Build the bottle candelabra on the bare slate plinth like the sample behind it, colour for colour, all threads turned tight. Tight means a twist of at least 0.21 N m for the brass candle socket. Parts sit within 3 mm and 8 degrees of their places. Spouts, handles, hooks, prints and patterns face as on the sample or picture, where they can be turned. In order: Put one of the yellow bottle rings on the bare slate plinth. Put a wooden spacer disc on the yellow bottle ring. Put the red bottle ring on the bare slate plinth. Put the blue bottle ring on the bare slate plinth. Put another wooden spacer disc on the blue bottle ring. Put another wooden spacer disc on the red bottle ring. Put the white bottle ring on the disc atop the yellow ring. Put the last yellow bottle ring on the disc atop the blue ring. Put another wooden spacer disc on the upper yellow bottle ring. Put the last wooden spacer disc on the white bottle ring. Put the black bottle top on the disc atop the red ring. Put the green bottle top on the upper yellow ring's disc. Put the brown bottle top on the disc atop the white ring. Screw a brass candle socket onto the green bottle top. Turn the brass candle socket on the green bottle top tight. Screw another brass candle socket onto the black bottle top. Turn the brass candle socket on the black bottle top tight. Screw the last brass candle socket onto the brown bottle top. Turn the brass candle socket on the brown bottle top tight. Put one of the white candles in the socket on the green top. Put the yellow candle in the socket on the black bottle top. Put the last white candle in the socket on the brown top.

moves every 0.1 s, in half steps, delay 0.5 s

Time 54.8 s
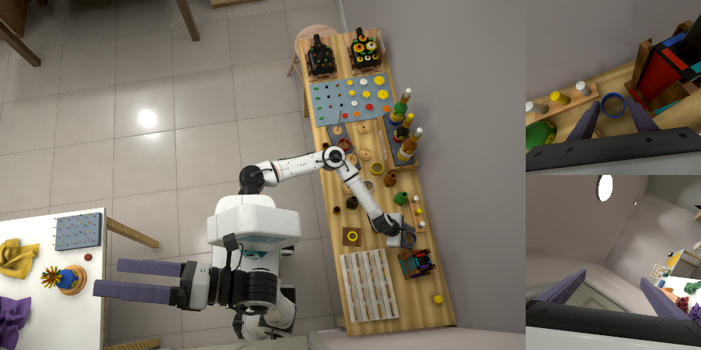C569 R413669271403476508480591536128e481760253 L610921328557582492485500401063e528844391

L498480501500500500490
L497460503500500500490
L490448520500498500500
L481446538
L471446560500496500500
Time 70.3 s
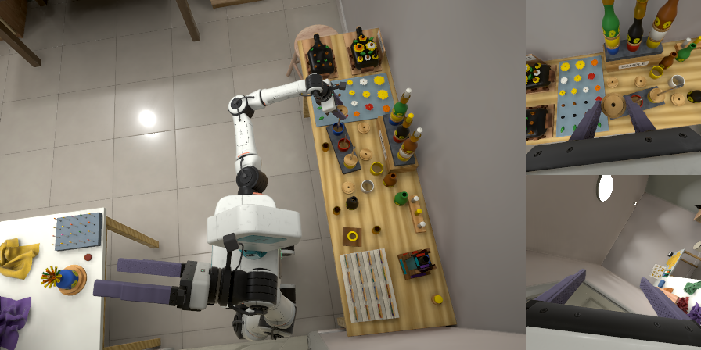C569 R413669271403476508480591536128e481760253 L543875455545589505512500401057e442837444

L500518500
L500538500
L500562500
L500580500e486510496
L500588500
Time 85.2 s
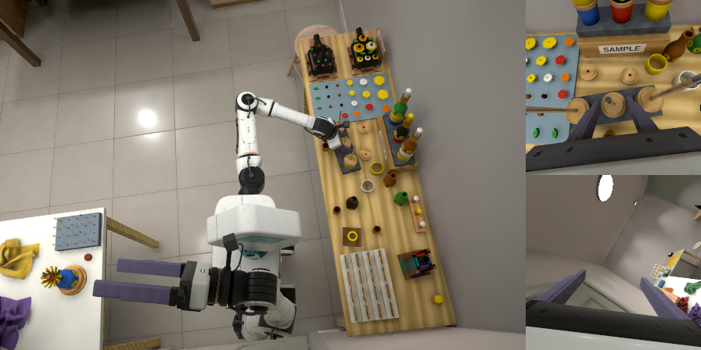C569 R413669271403476508480591536128e481760253 L549910435544589511525500403069e448833445

Re502500499 L500402500e494508500
L500392500
L502392499
L504394492
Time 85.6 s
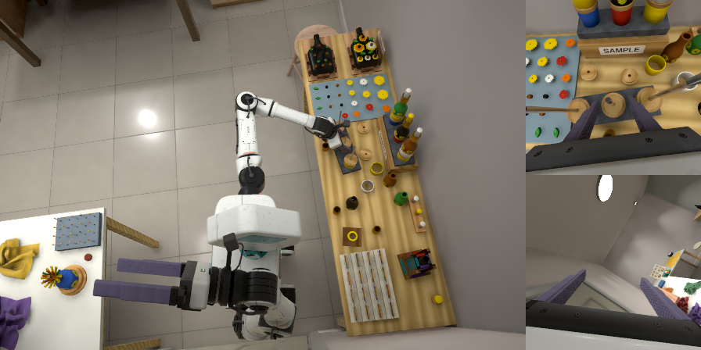C569 R413669271403476508480591536128e481760253 L549905435544589512525500403069e447832445

L510398484501500502495
L517418467
L525442448500500500500
L535472428
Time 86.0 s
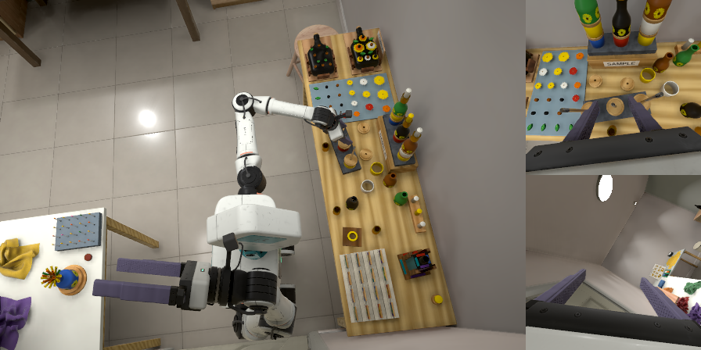C569 R413669271403476508480591536128e482760253 L549883435544589511525500403069e447833445

L543500412
L546524407
L544540408e569490486
L541554413e568492482
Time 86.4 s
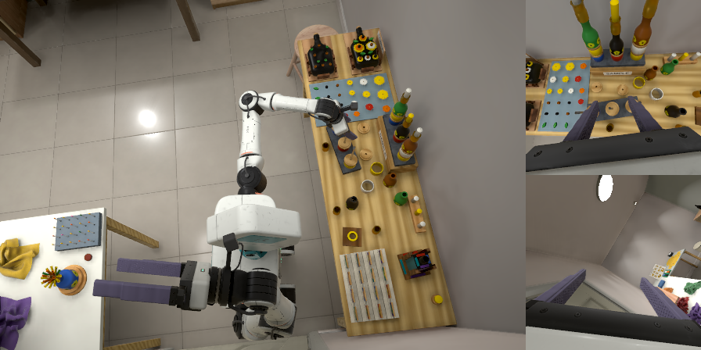C569 R413669271403476508480591536128e482760253 L551866430544589512525501403067e454832445

L539560418
L533572426
L530580436
L524590450
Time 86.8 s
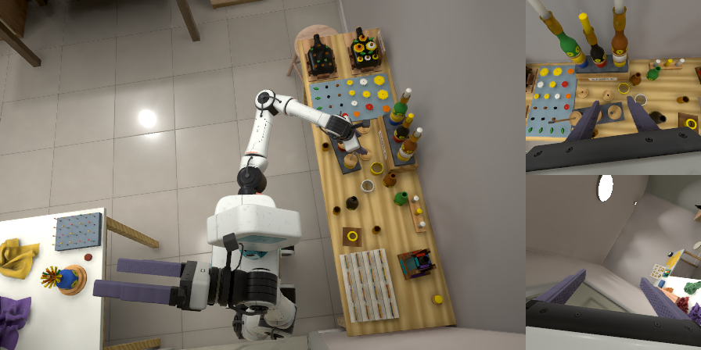C569 R413669271403476508480591536128e482760253 L562868408543589512525501403064e474828443

L518598465
L508604480
L504600492e509524495
L500580500
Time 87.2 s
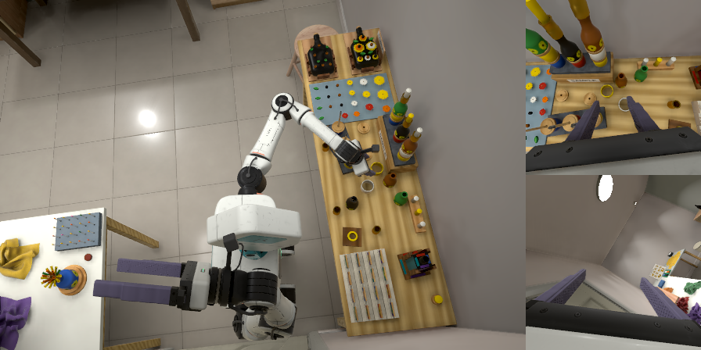C569 R413669271403476508480591536128e482760253 L569883392543589512525501403064e488830438

L500554500
L500528500
L500508500
hold
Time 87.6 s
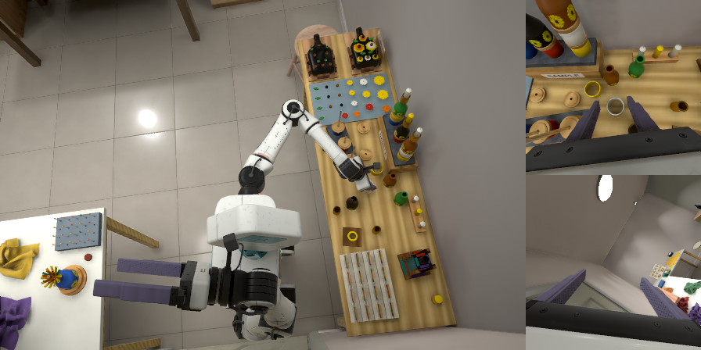C569 R413669271403476508480591536128e481760253 L572905387544589512525501403064e493836435

hold
hold
hold
L500518500
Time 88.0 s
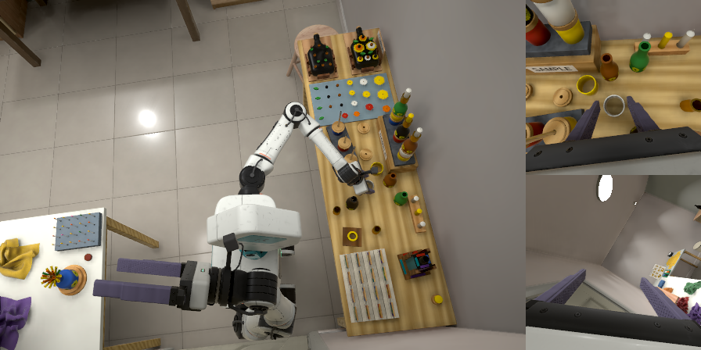C569 R413669271403476508480591536128e481760253 L572913387544589512525500403064e493838435

L500536500498502501500
L500540500
L500532500
L499518498
L500506500
hold
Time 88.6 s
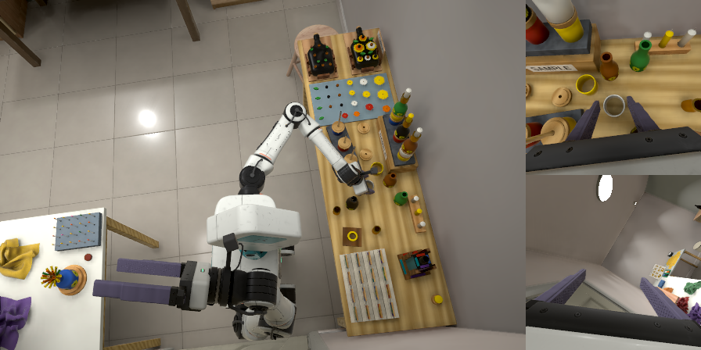C569 R413669271403476508480591536128e481760253 L572917387544589511524500403064e493840434

L500500500500500500460
L500500500500500500460
L500500500500500500460
hold
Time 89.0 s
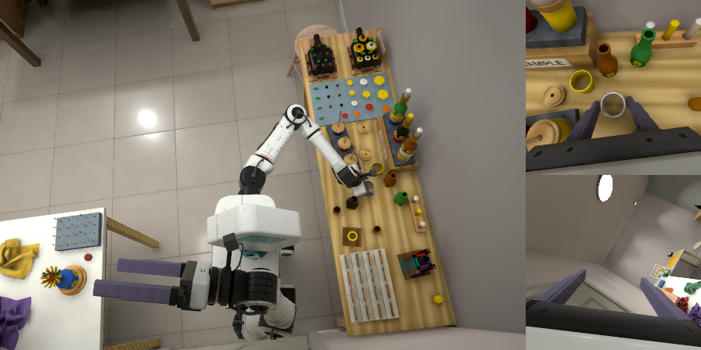C569 R413669271403476508480591536128e481760253 L572921387544589510524500403064e494841434

L500500500500500500460
L500500500500500500490
L500496500500500500490
L500478500500500500490
L501454502
L499426503
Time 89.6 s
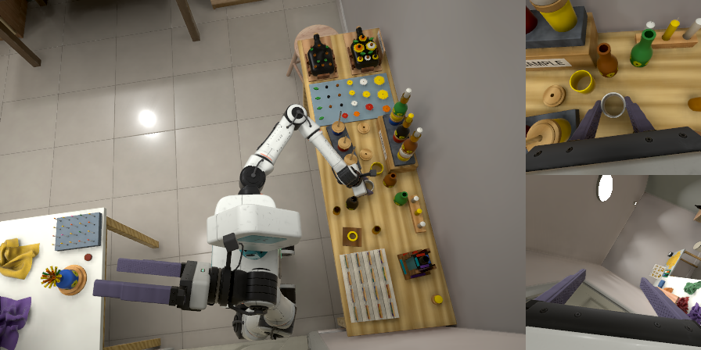C569 R413669271403476508480591536128e481760253 L572921387544589510524500403054e494841434

L497406503
L495396510e488464508
L489396518e480462511
L485398526e471468514
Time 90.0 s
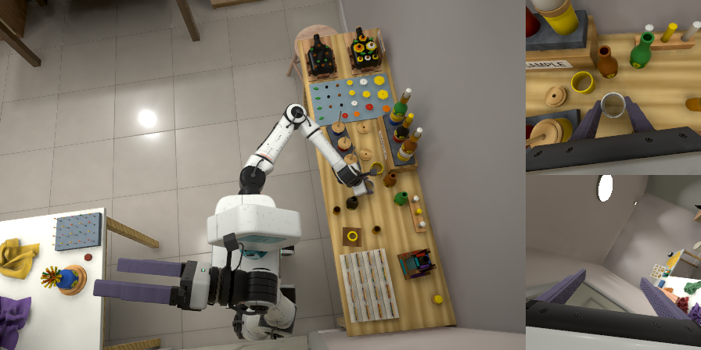C569 R413669271403476508480591536128e481760253 L572916387544589510524500403054e493840435

L481404531e467476515
L475406540e464478514
L471410547
L466422557
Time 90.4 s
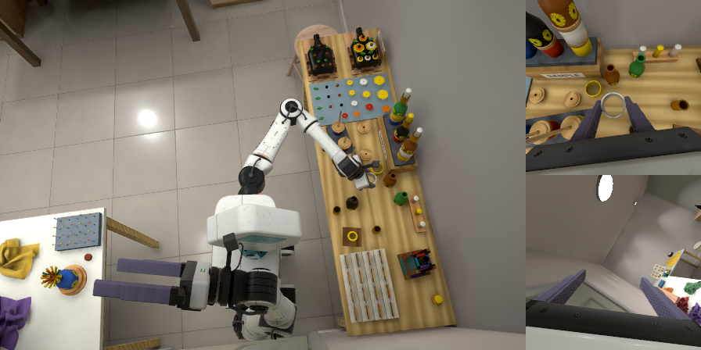C569 R413669271403476508480591536128e482760253 L570894389544589510524500403054e489833437

L460436565
L457458569
L460480565
L474504544
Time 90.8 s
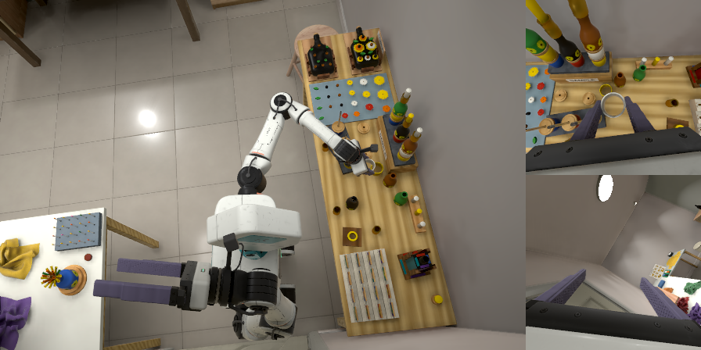C569 R413669271403476508480591536128e482760253 L565874398544589510524499403054e481828441

L488516521
L496516506
hold
hold
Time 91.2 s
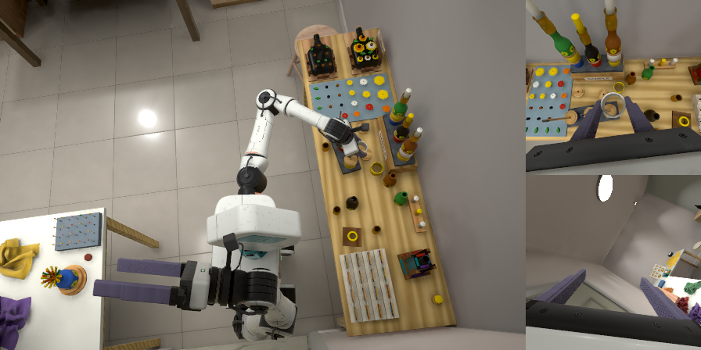C569 R413669271403476508480591536128e482760253 L556864412544589510524499403054e467829444

hold
L502518499502498499500
L502540499
L500564500
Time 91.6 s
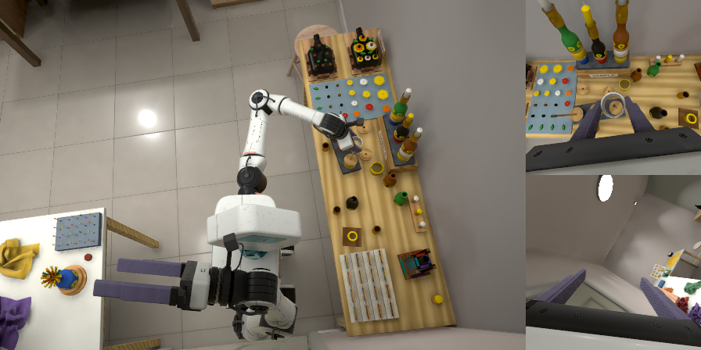C569 R413669271403476508480591536128e482760253 L554866415544589510524500403054e464829445

L500584500
L500594500
L500594500
L498586501
L498574501
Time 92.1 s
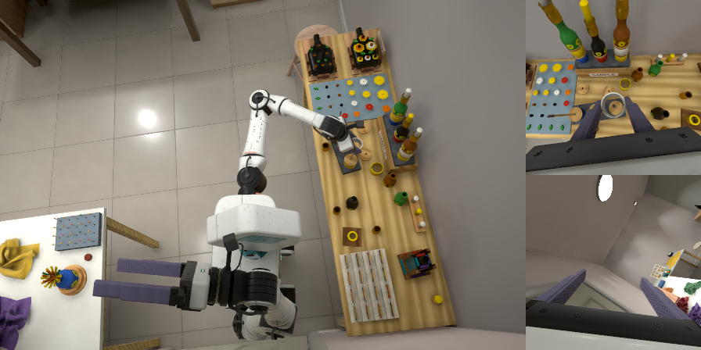C569 R413669271403476508480591536128e482760253 L555872415544589512525501403054e462831445

L500550500
L500530500
L500518500
L500516500
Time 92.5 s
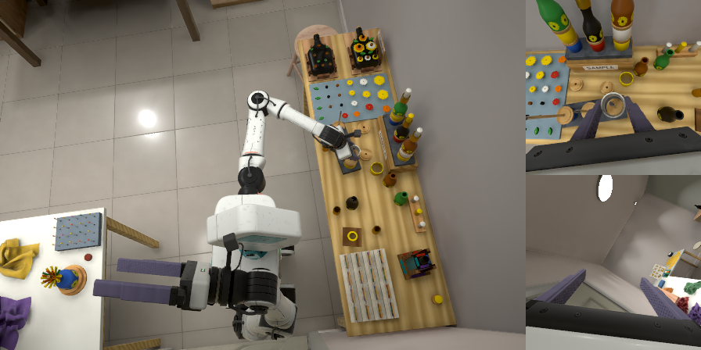C569 R413669271403476508480591536128e482760253 L555893415544589512525501403054e461832445

hold
hold
hold
L498504501500500500512
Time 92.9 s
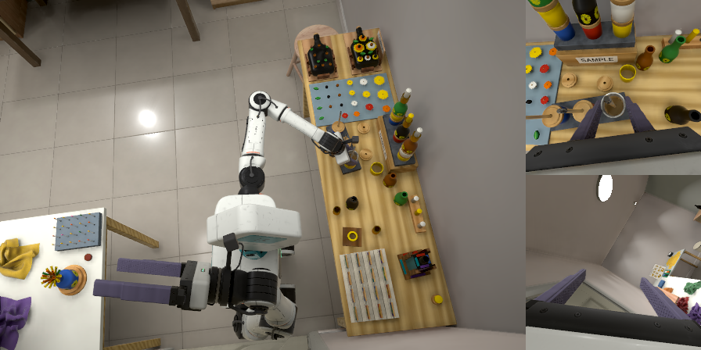C569 R413669271403476508480591536128e482760253 L555903415544589512525500403054e461833445

hold
hold
hold
hold
hold
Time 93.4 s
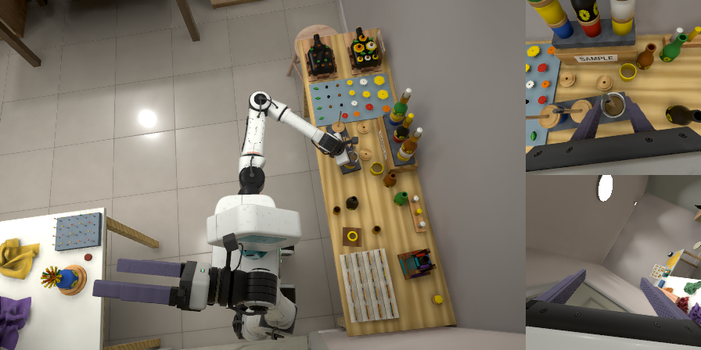C569 R413669271403476508480591536128e482760253 L555904415544589511525500403054e461833445

L500494500
L502476499
L502452499
L502424499
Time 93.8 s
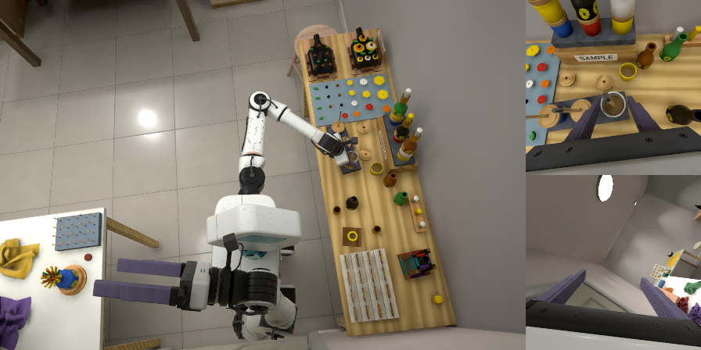C569 R413669271403476508480591536128e482760253 L555905415544589511525500403066e461833445

L506406498
L519404494501496502500
L535416491501492502500
Re498500501 L555446487500482500500e579482485
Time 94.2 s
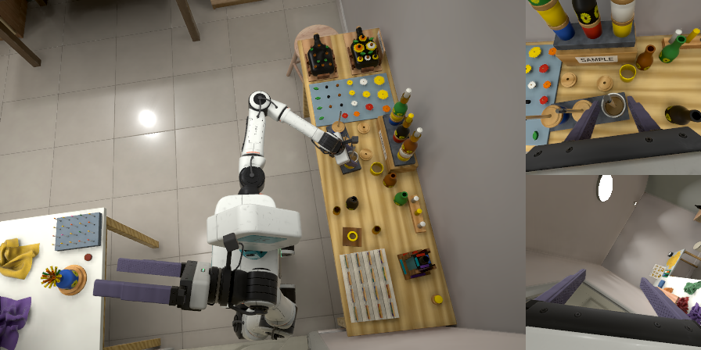C569 R413669271403476508480591536128e482760253 L555899415544589511525500403066e460833445

L570474484500472500500e594480478
L575498484502464499500e598486471
L570522484500462500500e593492464
L561542487500462500500
